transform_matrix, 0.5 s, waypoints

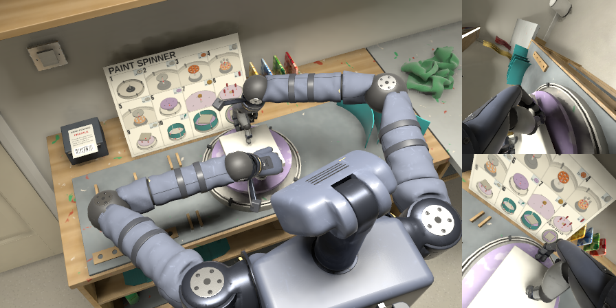R 587 -8 129, -30 2 -95, 95 4 -30, 57, tips 15 8 124, 24 79 126, 7 82 125, -10 40 66, -21 39 59. L 442 -17 113, 43 5 -90, -4 100 3, 0, tips 16 -42 123, 17 -50 125, 6 -45 63, -10 -43 56, -22 -42 51. Base. Camera -208 246 1199, 56 -15 -82, -30 -95 -3
right matrix: -0.035 0.952 -0.304 0.587 0.999 0.043 0.018 -0.008 0.031 -0.303 -0.953 0.129; gripper: 0.057; thumb: 0.015 0.008 0.124; index: 0.024 0.079 0.126; middle: 0.007 0.082 0.125; ring: -0.010 0.040 0.066; little: -0.021 0.039 0.059
left matrix: -0.903 -0.036 0.428 0.442 -0.018 0.999 0.045 -0.017 -0.429 0.033 -0.903 0.113; gripper: 0.000; thumb: 0.016 -0.042 0.123; index: 0.017 -0.050 0.125; middle: 0.006 -0.045 0.063; ring: -0.010 -0.043 0.056; little: -0.022 -0.042 0.051
base: 0.000 0.000 0.000

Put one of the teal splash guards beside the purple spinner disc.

right matrix: -0.035 0.952 -0.303 0.591 0.999 0.042 0.019 -0.009 0.031 -0.302 -0.953 0.130; gripper: 0.043; thumb: 0.015 0.022 0.124; index: 0.024 0.073 0.125; middle: 0.006 0.073 0.125
left matrix: -0.903 -0.036 0.428 0.440 -0.018 0.999 0.045 -0.018 -0.429 0.033 -0.903 0.115; thumb: 0.019 -0.061 0.113; index: 0.022 -0.028 0.113; middle: 0.006 -0.044 0.065; ring: -0.010 -0.042 0.058; little: -0.022 -0.042 0.052
